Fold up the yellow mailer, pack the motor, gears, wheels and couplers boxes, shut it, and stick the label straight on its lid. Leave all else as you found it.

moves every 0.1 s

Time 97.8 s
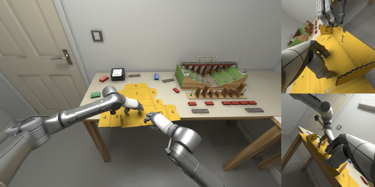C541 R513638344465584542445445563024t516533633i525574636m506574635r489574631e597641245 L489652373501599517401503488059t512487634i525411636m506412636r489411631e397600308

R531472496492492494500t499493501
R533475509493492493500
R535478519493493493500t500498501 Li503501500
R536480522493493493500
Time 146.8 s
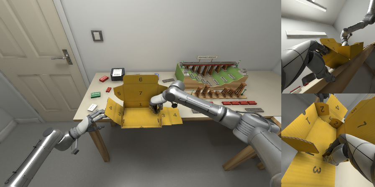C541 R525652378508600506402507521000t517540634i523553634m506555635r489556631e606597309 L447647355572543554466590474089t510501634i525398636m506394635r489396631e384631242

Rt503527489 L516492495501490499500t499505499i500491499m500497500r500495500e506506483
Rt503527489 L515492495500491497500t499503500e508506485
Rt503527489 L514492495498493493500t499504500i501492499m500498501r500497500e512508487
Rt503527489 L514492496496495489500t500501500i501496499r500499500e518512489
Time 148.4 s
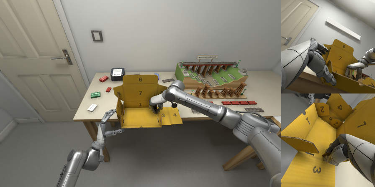C541 R525652378508600506402507521000t517540634i523553634m506555635r489556631e605597309 L470638349579504561544566439104t509509633i525387635m506388635r489388631e421648221

Rt503527489 L506501498497499495500i500507502
Rt503527489 Li500507502
Rt503527489
Rt503527489 Li499505501
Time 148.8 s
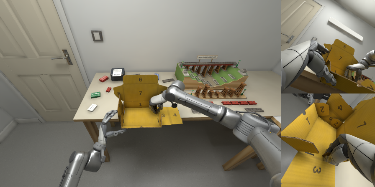C541 R525652378508600506402507521000t517540634i523553634m506555635r489556631e605597309 L471638349579503562546564438103t509509633i525391636m506388635r489388631e424648220

Rt503527489 Li499505501
Rt503527489 L501499501
Rt503527489 Lt500499500i500504501m500501500r500501500
Rt503527489 L501499501501500501500
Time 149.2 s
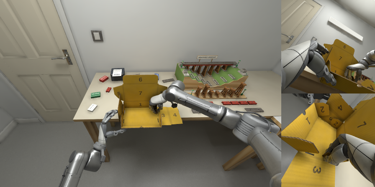C541 R525652378508600506402507521000t517540634i523553634m506555635r489556631e605597309 L471638349579503562546564438101t509509633i524394636m506388635r489388631e423648220

Rt503527489 Lt500498501i501499500m500500499r500502500
Rt503527489 L502498501t500499500i501497499m500501500
Rt503527489 L502498501500499501500t500498500r500502500
Rt503527489 Lt500493501i500501500m500502500
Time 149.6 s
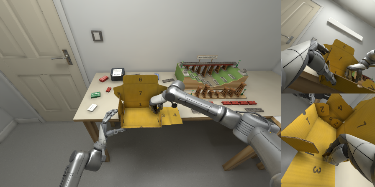C541 R525652378508600506402507521000t517540634i523553634m506555635r489556631e605597309 L471638350578504562545565439101t509508633i525392636m506389635r489390631e424648220

Rt503527489 L501499500t500485503i500506502m500504501
Rt503527489 L501498501t500476503i500512502m500506500r500505500
Rt503527489 L501498501501500501500t500486502i500508501m500503500
Rt503527489 L501498501t499498500i500502500m500499500
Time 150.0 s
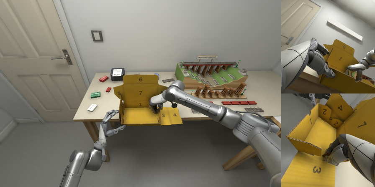C541 R525652378508600506402507521000t517540634i523553634m506555635r489556631e605597309 L471637350578504563545566440078t511491637i524399637m506394635r489395631e424648220

Rt503527489 L501498501t498506498i500497499m500498500r500502500
Rt503527489 L501498501t498505498i500498499m500499500r500502500
Rt503527489 Lt499502499
Rt503527489 L501499501501499501500t499499500m500501500r500502500
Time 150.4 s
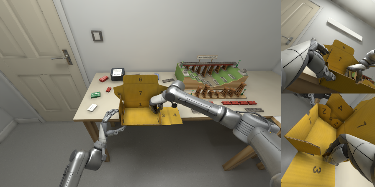C541 R525652378508600506402507521000t517540634i523553634m506555635r489556631e605597309 L471637350578504563545566440087t511498635i524397636m506393635r489396631e424648221

Rt503527489 L501498501t499497500i501502500m500502500r500502500
Rt503527489 Lt499497500
Rt503527489 L502499501t499497500
Rt503527489 L502499502t499496500i500502500m500501500r500501500
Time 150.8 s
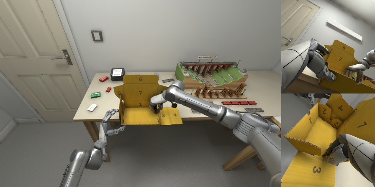C541 R525652378508600506402507521000t517540634i523553634m506555635r489556631e605597309 L472636351577504563545567441086t511498635i525398636m506395635r489398631e425648221

Rt503527489 L501498501501500501500t500496500m500501500
Rt503527489 L501498501t500496500r500502500
Rt503527489 Lt500496500i500502500m500502500
Rt503527489 L501499501500499501500t500496500i500503500r500502500
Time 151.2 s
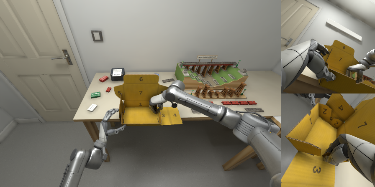C541 R525652378508600506402507521000t517540634i523553634m506555635r489556631e605597309 L472636351577504563544568441084t511497635i524398636m506396635r489400631e425648221

Rt503527489 L501499501t500496500m500502500
Rt503527489 L501498501501500500500t500495500i500503500m500502500r500502500
Rt503527489 L501498502t500495500i500503500m500502500r500502500
Rt503527489 L502499502502501501500t500494500i500503500m500502500r500502500
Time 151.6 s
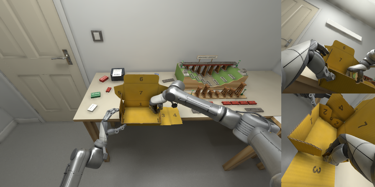C541 R525652378508600506402507521000t517540634i523553634m506555635r489556631e605597309 L472635352577504564544569442081t511496634i524400635m506398635r489402631e425648222

Rt503527489 L502499501503501502500t500494500i500504500m500502500r500502500
Rt503527489 L501499501503501501500t500494500m500502500r500502500
Rt503527489 L501499502502502501500t500498500i500502500m500501500r500501500
Rt503527489 L501500502502502501500t500501500i500499500m500499500r500499500
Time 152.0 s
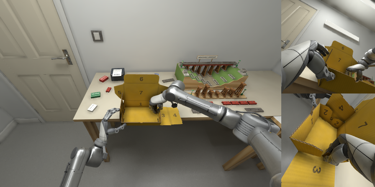C541 R525652378508600506403507521000t517540634i523553634m506555635r489556631e605597309 L472635352578503562542571444078t511495634i524402635m506400635r489404631e426649223

Rt503527489 L501500501503501501500t500499500i501500500m500501500r500499500
Rt503527489 L502499501503501501500t500499500i501500500r500499500
Rt503527489 L502499502502502501500t500499500i501502500m500501500
Rt503527489 L501499502502502501500t500495500i501504501m500501500r500503500
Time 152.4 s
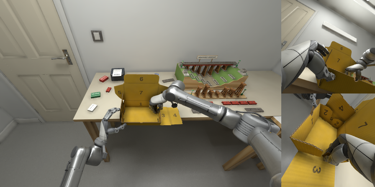C541 R525652378508600506403507521000t517540634i523553634m506555635r489556631e605597309 L473635353580502560539574446079t511496634i524401635m506401635r489403631e427649225

Rt503527489 L501499502503501501500t500493501i501505501m500501500
Rt503527489 L502499502503501501500t500492500m500502500r500503500
Rt503527489 L502499502503501502500t500493500i500504500
Rt503527489 L502499501503501502500t500494500
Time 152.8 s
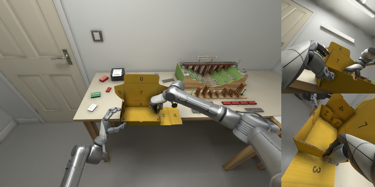C541 R525652378508600506403507521000t517540634i523553634m506555635r489556631e605597309 L473635353581501559537577448074t511493634i524404636m506402635r489406631e427649227

Rt503527489 L502499501502501501500t500494500i500505500m500502500r500502500
Rt503527489 L501499502502502501500t500493500e497500507
Rt503527489 L501499502503502501500t500493500m500502500r500502500e497500508
Rt503527489 L501499502503501501500t500493500i500505500m500502500r500502500
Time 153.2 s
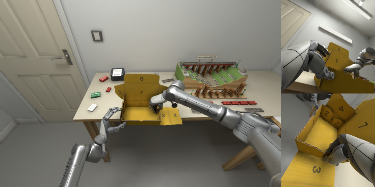C541 R525652378508600506403507521000t517540634i523553634m506555635r489556631e606597309 L473634353582500557535579450071t512492634i524405636m506404635r489408631e426649229

Rt503527489 L502499502503501501500t500493500r500502500
Rt503527489 L502500502503501501500t500493500m500502500r500502500
Rt503527489 L501499501503502501500t500493500i500505500r500502500
Rt503527489 L502499501502502501500t500493500m500502500
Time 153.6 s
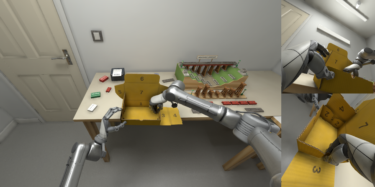C541 R525652378508600506403507521000t517540634i523553634m506555635r489556631e605597309 L473634354583499555533582452067t512490634i524407636m506406635r489410631e427649231

Rt503527489 L502500502502501501500t500493500r500502500
Rt503527489r500497499 L502500502503501501500t500493500i500505500m500502500
Rt503527489 L502499502503501501500t499493500
Rt503527489 L502499502503501501500t499494500
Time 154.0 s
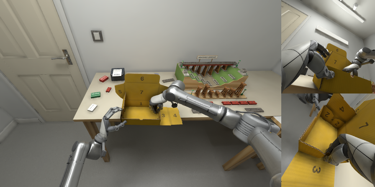C541 R525652378508600506403507521000t517540634i523553634m506555635r489555631e606597309 L474634354584498554531584455064t512489634i524408635m506408635r489412631e427649233

Rt503527489 L502499501502501501500t499496500i501503500
Rt503527489 Lt499498500i501502500m500499500
Rt503527489 Lt498499500i501501500
Rt503527489 Lt498500500
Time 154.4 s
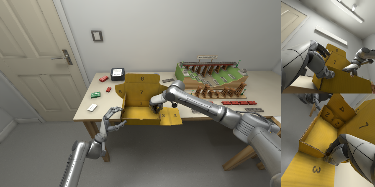C541 R525652378508600506403507521000t517540634i523553634m506555635r489555631e606597309 L474634354585498553530584455065t512489634i524408635m506408635r489412631e427649234

Rt503527489 Lt499500500m500499500
Rt503527489 L502499501501501501500t499495499i500502500m500500499
Rt503527489 L502499502501503503500t499493499i500503500m500501500
Rt503527489 L502500503500503505500t499493499
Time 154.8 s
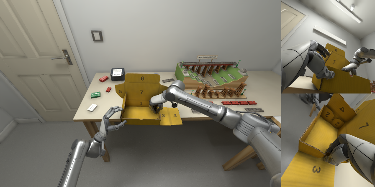C541 R525652378508600506403507521000t517540634i523553634m506554635r489555631e605597309 L474634355586500551526585455064t512488634i524408635m506408635r489412631e425649235

Rt503527489r500497499 L502500503500503506500t499493500i501505500m500502500r500502500
Rt503527489 L502499502500504505500t498493500i501506500m500503500r500503500
Rt503527489 L502499502500504505500t498493500
Rt503527489 L502499502501504505500t498494499
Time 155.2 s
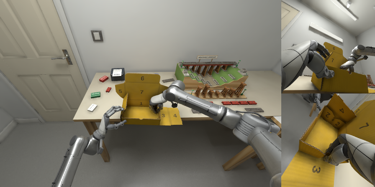C541 R525652378508600506403507521000t517540634i523553634m506554635r489555631e606597309 L475634355589507546518587453059t513486634i525411635m506411635r489415631e419648238

Rt503527489r500497499 L503500502501504506500t498494499
Rt503527489 L503500502501504506500t498494499
Rt503527489 L502499502500504505500t497495500e483494511
Rt503527489 L502499502500504505500t497495500
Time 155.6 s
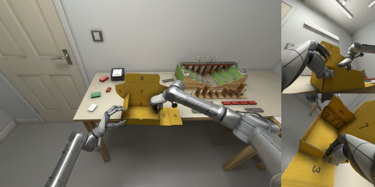C541 R525652378508600506403507521000t517540634i523553634m506554635r489555631e606597309 L475634356590513540508588453057t513485634i525412635m506411635r489415631e412646241

Rt503527489r500496498 L503499502501504505500t498493500i500505500m500502500r500502500
Rt503527489 L503500502501504506500t498493499r500503500
Rt503527489 L503500502500504506500t497493499
Rt503527489r500497499 L503499502500503505500t497494499
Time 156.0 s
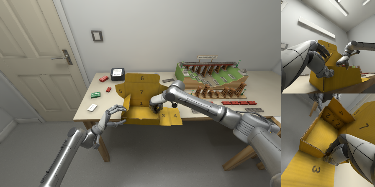C541 R525652378508599506403507521000t517540634i523553634m506554635r488554631e606597309 L476635356591520535499588453054t513484634i525414635m506412635r489417631e407643245

Rt503527489 L503499502501504505500t497494499
Rt503527489 L503500501501503504500t497495499
Rt503527489 Lt496495500m501501500
Rt503527489 Lt497497500i500502500
Rt503527489 Lt497498500i501500500
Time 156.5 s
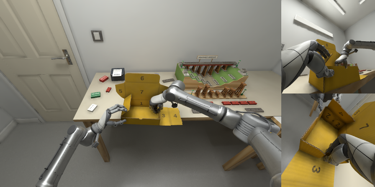C541 R526652378508599506403507522000t517540634i523553634m506554635r488554631e606597309 L477635356591524533494588453053t513483634i525415635m507413635r489418631e404642248

Rt503527489 Lt498499500m500499500
Rt503527489 L502500501500502502500t499499500i500499500m500499500
Rt503527489 L503500502499503504500t500499500i499500500m499500500
Rt503527489 L503499502498504505500t501493499i499503500m500502500
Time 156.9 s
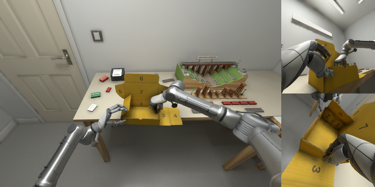C541 R525652378508599506403507521000t517540634i523553634m506554635r488554631e606597309 L477635356592525531492588453055t513484634i525414635m507412635r489418631e402641249

R501509498t503527489 L503500502497504506500t501491499i500505500m500503500r500501500
Rt503527489 L503500502497505506500t501491499
Rt503527489 L502500501498505506500t500493500m500503500r500502500
Rt503527489 L502501501498504506500t500493500m500503500r500501500
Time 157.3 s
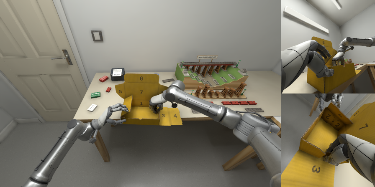C541 R525652378508599506403507522000t517540634i523553634m506554635r488554631e606597309 L477635357591535523480585451049t513481634i525418635m507414635r489418631e395636254

Rt503527489 L503501502497504506500t500493499i500502499m500504499r500502500
Rt503527489 L503501502497505506500t500493499i500503500m500503500r500501500e483485518
Rt503527489 L503500502498505506500t500494499
Rt503527489 L503501501497504506500t500494499m500501500
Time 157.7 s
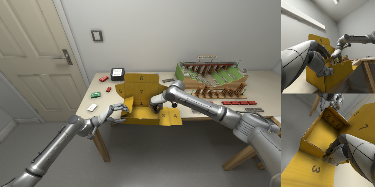C541 R525652378508599506403507522000t517540634i523553634m506554635r488554631e606597309 L478636357589542517471581449044t514478634i525420635m507417635r489418631e388630260

Rt503527489 L504501501497503506500t500495499
Rt503527489 L503500501497502507500
Rt503527489 L503500501497501507500t500496500r500501500
Rt503527489 L503501500497501506500t500494499i500502499m500502500
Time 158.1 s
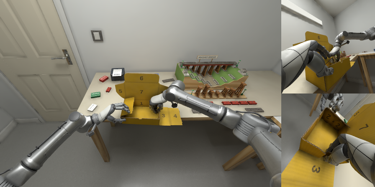C541 R525652378508599506403507522000t517540634i523553634m506554635r488554631e606597309 L478636357585551512462576447041t514477633i525421635m507417635r489417631e382624265

Rt503527489 L503501500497501506500t500494499
Rt503527489 L503501501497501507500t500495499r500501500
Rt503527489 L503501501497501507500t500496500
Rt503527489 L502501501498501505500t500497500
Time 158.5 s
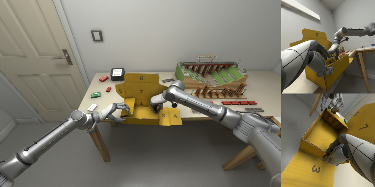C541 R525652378508599506403507522000t517540634i523553634m506554635r488554631e606597309 L479637357580560509454569444037t515474633i525423634m507419635r489417631e376616270

Rt503527489 Lt500496500i500501500m500501500
Rt503527489 Lt500496499m500502500
Rt503527489 Lt500497499r499500500
Rt503527489 Lt500499500i500500501m500501500
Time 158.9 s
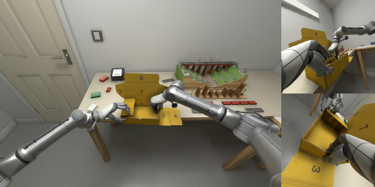C541 R525652378508599506403507522000t517540634i523553634m506554635r488554631e606597309 L479637357579561508452568444035t515474633i525424634m507420635r489417631e375615271

Rt503527489 L502501500t499500500i500499501e505505498
Rt503527489 Lt500501500i500498500e513518491
Rt503527489 Le522529485
Rt503527489 Li500499500e528532483
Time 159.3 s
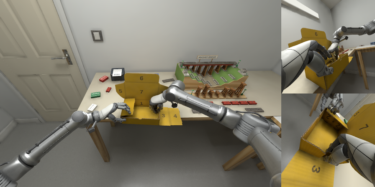C541 R525652378508599506403507522000t517540634i523553634m506554635r488554631e606597309 L479637357579561508452568444038t514475633i525423635m507420635r488417631e380621268

Rt503527489 Lm500500501e533532484
Rt503527489 Lt500497500i500501500m500501500e537532485
Rt503527489 Lt500496500i500502500e531524489
Rt503527489 Lt500497500
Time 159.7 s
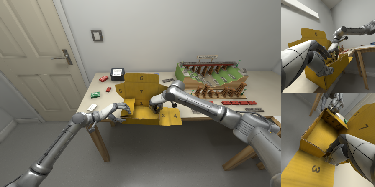C541 R525652378508599506403507522000t517540634i523553634m506554635r488554631e605597309 L479637357579561508452568444038t514475634i525423635m507419635r488417631e394633261

Rt503527489 Lt500499500i500500501m500501500
Rt503527489 Li500499500
Rt503527489 Lt499500500
Rt503527489 Lr500500501
Rt503527489 L501502501498498506500m500501500r500500501
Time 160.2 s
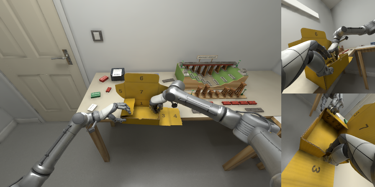C541 R525652378508599506403507522000t517540634i523553634m506554635r488554631e606597309 L479637357578562508452567444038t514475634i525423635m507419635r488416631e394634261

Rt503527489 L502503502495495513500t500501500m499500500
Rt503527489 L503502503494494516500t500496500i500502500m500501500r500501500
Rt503527489 L503502504494494516500t500494499i500503500m500502500
Rt503527489 L503502504495496515500t500494499
